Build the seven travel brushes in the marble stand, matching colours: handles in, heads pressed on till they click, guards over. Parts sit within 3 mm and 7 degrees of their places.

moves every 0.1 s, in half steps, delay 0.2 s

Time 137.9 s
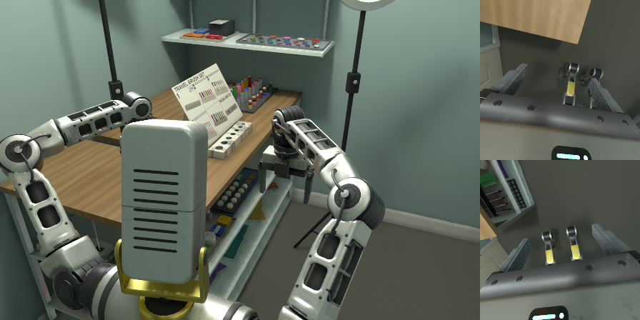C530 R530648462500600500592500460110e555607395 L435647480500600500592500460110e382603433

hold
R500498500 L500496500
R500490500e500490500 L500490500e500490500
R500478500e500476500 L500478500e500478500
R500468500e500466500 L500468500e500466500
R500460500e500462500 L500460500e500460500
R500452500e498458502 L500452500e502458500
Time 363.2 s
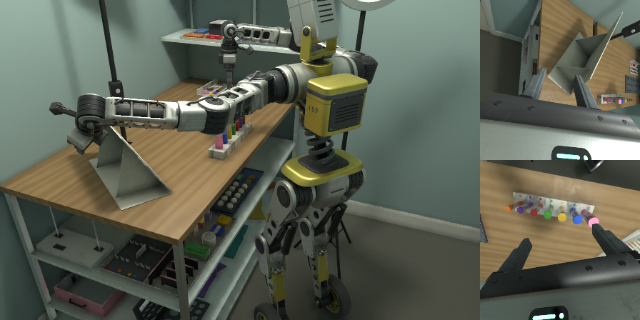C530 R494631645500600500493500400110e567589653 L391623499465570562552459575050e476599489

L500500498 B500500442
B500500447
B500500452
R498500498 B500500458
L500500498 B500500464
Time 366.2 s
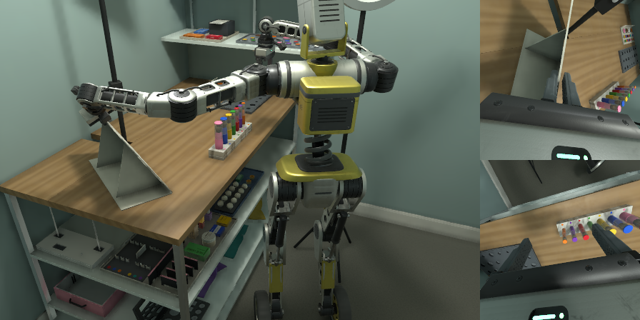C530 R526631666500600500459500409110e596589649 L380641570491570571577459550005e457609523

hold
hold
L497486497
L498472500497502505500
L503474505497508505500
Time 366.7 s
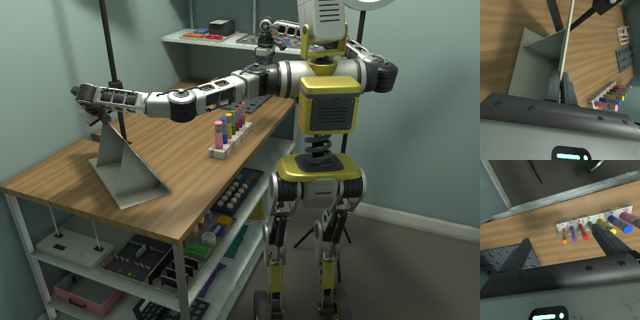C530 R526631666500600500459500409110e596589649 L381641570493569572576457549004e456608523

L511480513500514502500
L519488517502522498500
L524494522502528498500
L525496524502530500500
L526498522500532500500
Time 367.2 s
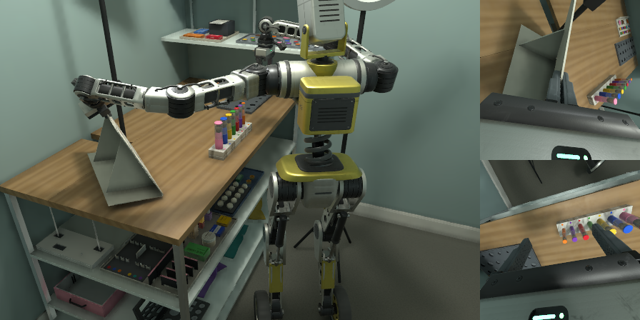C530 R526631666500600500459500409110e596589649 L383636572501570571583460539003e454606527

L526498522500530498500
L526498522500530498500
L526498522502530500500
L526498522502530500500e487492522
L527498525500530498500
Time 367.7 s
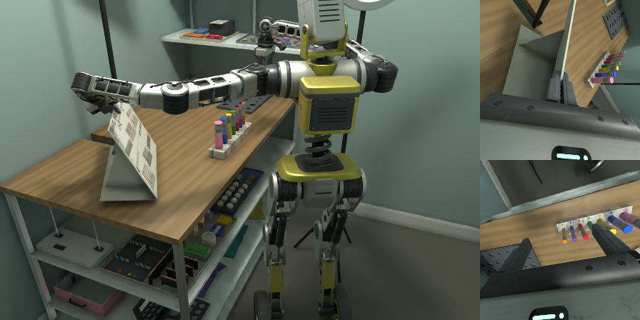C530 R526631666500600500459500409110e596589649 L390636578522570568591460512003e449605533

L530498529498530500500
L536498543500524500500
L539498556500518498500
L542498567500512498500
L543500575500508500500
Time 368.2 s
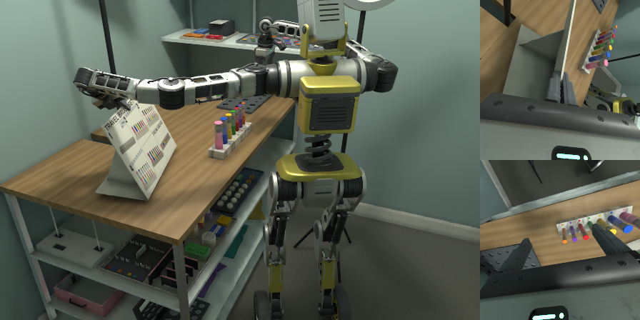C530 R526631666500600500459500409110e596588649 L399636588539570560591460488003e447605537

L544500577
L544498579500504498500
L544498577500506498500
L544498579500506500500
L544498579500506500500
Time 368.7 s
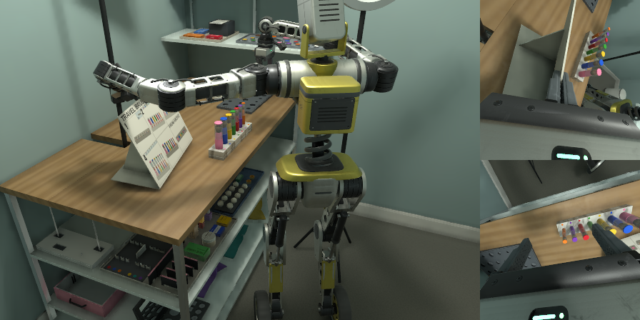C530 R526631666500600500459500409110e596588649 L411636609543570557590459482003e446606538

L542500577500506498500
L542500577500506498500
L544498577500506500500
L544498577500506500500
L544498579500506498500
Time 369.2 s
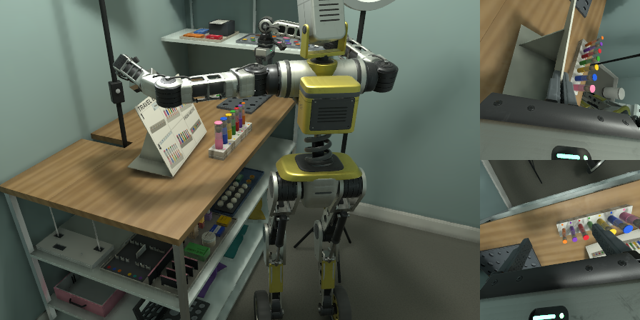C530 R526631666500600500459500409110e596588649 L423636631546570554589459477003e443605547

L544500579500506498500
L542498577500506500500
L542498577500506500500
L542498577500506500500
L544500577500506500500
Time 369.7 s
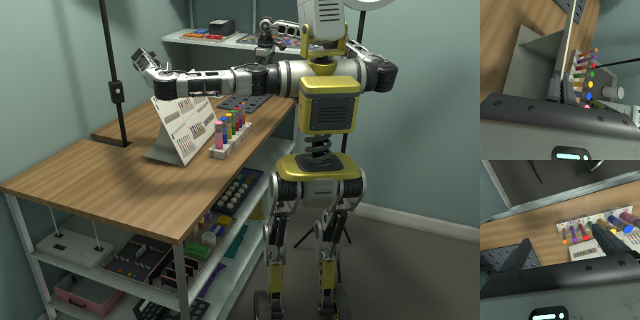C530 R526631666500600500459500409110e596588649 L435636653549570551587459472003e439604562

L544498579500506498500
L544498579500506498500
L542500577502506500500
L541500573502504500500
L537500566500504500500
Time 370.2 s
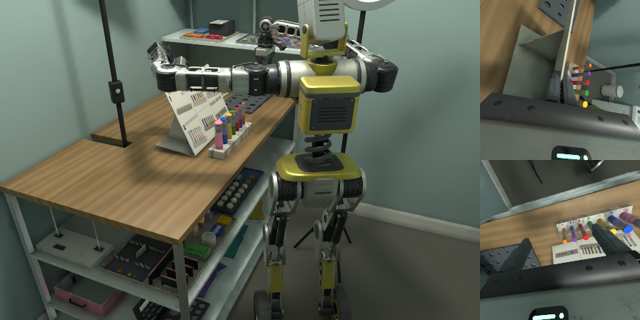C530 R526631666500600500459500409110e596588649 L447637675552570548585459467003e439604582

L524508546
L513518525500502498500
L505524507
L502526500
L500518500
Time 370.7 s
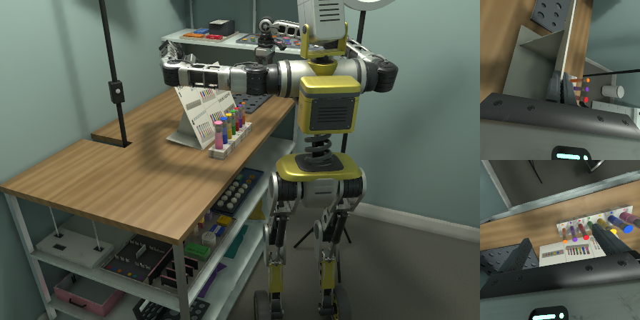C530 R526631666500600500459500409110e596588649 L453639688554570547584459464003e442605593

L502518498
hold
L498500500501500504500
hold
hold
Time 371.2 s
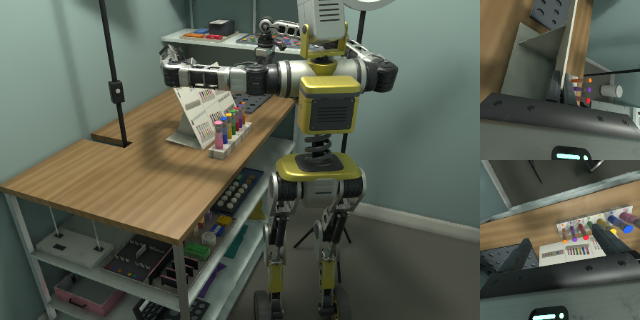C530 R526631666500600500459500409110e596588649 L454643688555569547583458464003e442606593

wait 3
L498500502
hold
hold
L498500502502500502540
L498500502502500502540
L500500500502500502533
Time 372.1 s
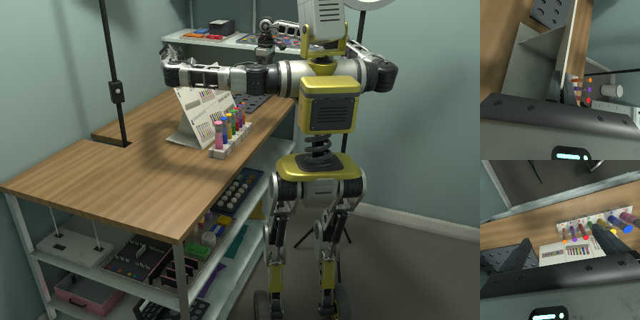C530 R526631666500600500459500409110e596588649 L454642688555570546584458464017e442606593

hold
L498496500
L493488503
L488474506
L479454510
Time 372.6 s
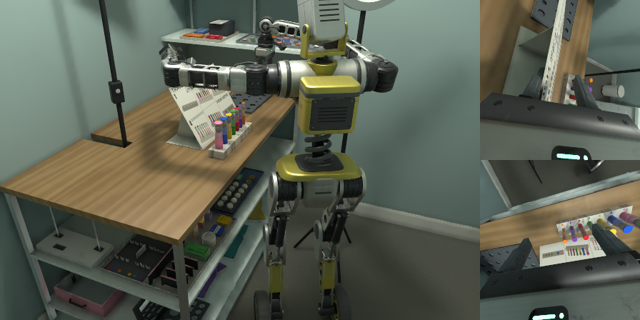C530 R526631666500600500459500409110e596588649 L453641689554570547584459464051e442605593

Re500502500 L470436514e512474529
L477424511
L488422506500500500529
L498442502
L500464500
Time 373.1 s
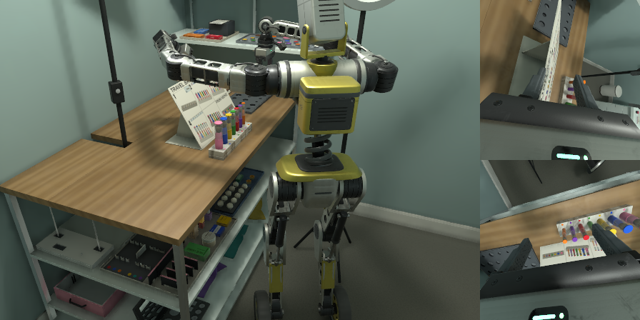C530 R526631666500600500459500409110e596589649 L447624691554570547584459464071e444599600

L500484500
hold
hold
L500500500
hold
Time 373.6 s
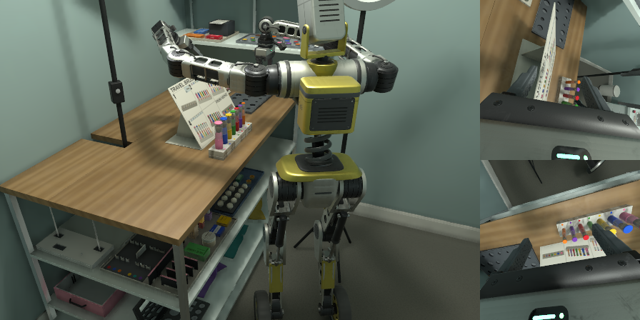C530 R526631666500600500459500409110e596589649 L447619691554570547584459464080e445598601

hold
hold
hold
hold
hold
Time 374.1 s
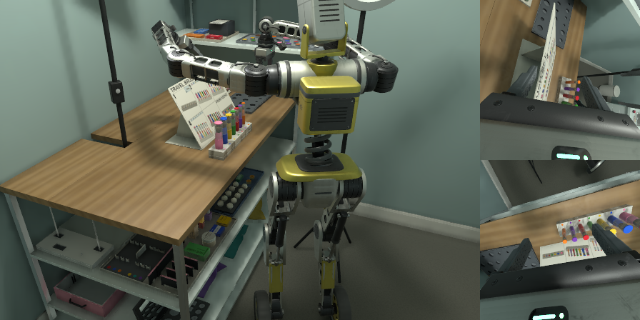C530 R526631666500600500459500409110e596589649 L447619691554570547584459464080e445598601

done
